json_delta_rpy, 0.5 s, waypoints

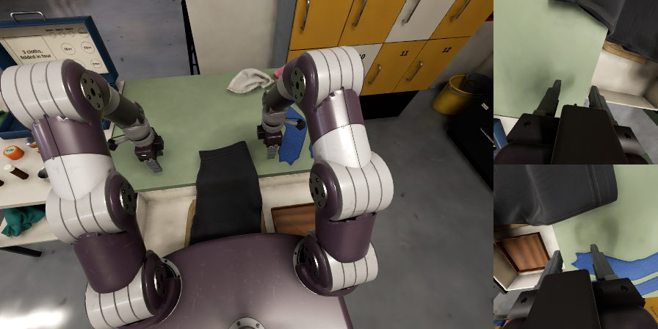R 469 -155 218, 1 0 -100, 100 0 1, 55. L 468 238 222, 1 0 -100, -100 -1 -1, 56. Base. Head -8 58. Camera 14 -8 867, 52 -8 -85, -14 -99 0

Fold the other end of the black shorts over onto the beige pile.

{"right": {"position": {"x": -2.0, "y": -0.5, "z": 1.0}, "rotation": {"roll": 0.1, "pitch": -0.1, "yaw": 0.0}}, "left": {"position": {"x": -2.0, "y": -0.5, "z": 1.3}, "rotation": {"roll": 0.1, "pitch": -0.1, "yaw": 0.0}}, "base": {"forward": 48.8, "left": 8.0, "turn_left": 0.1}}
